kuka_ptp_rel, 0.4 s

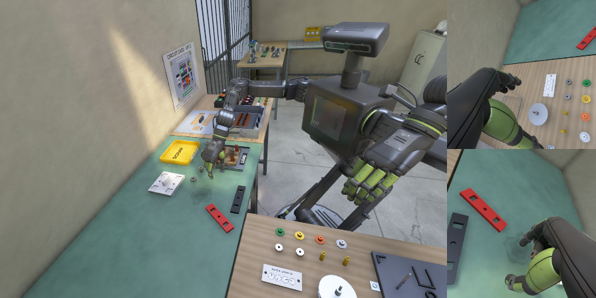R joints 94 33 -96 92 73 -53 38, 569 -64 951, -1 4 -100, 87 49 1, 33, tips 16 14 125, 16 81 126, 6 43 73, -10 40 65, -21 39 59. L joints 107 85 -56 120 96 -103 35, 337 372 1172, 0 0 -100, -100 0 0, 96, tips 15 12 123, 21 -106 124, 4 -106 125, -13 -107 122, -28 -104 102. Torso joints 386. Base. Camera 737 584 1537, -25 -78 -58, -93 36 -8

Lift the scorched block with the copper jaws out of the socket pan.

R: PTP_REL {A1 0.72, A2 16.79, A3 1.47, A4 11.86, A5 8.36, A6 0.68, A7 -17.14}
R: GRIP(39.5)
R: SET_thumb({thumb_x -1.1, thumb_y -7.5, thumb_z 0.2})
R: SET_index({index_x -1.0, index_y 6.5, index_z 0.5})
R: SET_middle({middle_x 0.0, middle_y 0.1, middle_z 2.0})
R: SET_ring({ring_x 0.0, ring_y 0.3, ring_z 1.1})
L: PTP_REL {A1 -0.23, A2 0.30, A3 -0.15, A4 0.17, A5 -0.06, A6 0.39, A7 -0.11}
SET_torso({t1 1.6})
